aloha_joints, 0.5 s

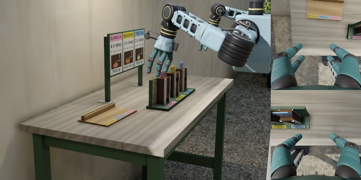R joints 90 104 -71 136 -84 90 -57, 350 -369 239, 26 0 -97, 0 -100 0, 70, tips 19 -43 131, 19 43 131, -19 92 115, -19 -92 115. L joints 114 103 -92 136 -87 95 -57, 350 368 241, 27 0 -96, 0 -100 1, 69, tips 18 43 131, 19 -43 131, -19 -40 131, -19 40 131. Torso joints 700. Base. Camera -152 1672 498, 40 -88 -24, -91 -42 0
[1.983, 1.804, -1.609, 2.375, -1.519, 1.660, -0.993, 0.62, 0.018, 0.043, 0.131, 0.019, -0.043, 0.131, -0.019, -0.040, 0.131, -0.019, 0.040, 0.131, 1.571, 1.814, -1.245, 2.368, -1.474, 1.576, -1.003, 0.63, 0.019, -0.043, 0.131, 0.019, 0.043, 0.131, -0.019, 0.092, 0.115, -0.019, -0.092, 0.115, 0.700, 0.000, 0.000, 0.000]

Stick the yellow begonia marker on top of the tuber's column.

[1.980, 1.806, -1.609, 2.372, -1.526, 1.664, -0.997, 0.62, 0.018, 0.043, 0.131, 0.019, -0.043, 0.131, -0.019, -0.041, 0.131, -0.019, 0.040, 0.131, 1.571, 1.814, -1.245, 2.368, -1.475, 1.576, -1.003, 0.63, 0.019, -0.044, 0.131, 0.019, 0.043, 0.131, -0.019, 0.092, 0.115, -0.019, -0.092, 0.115, 0.700, 0.000, 0.000, 0.000]
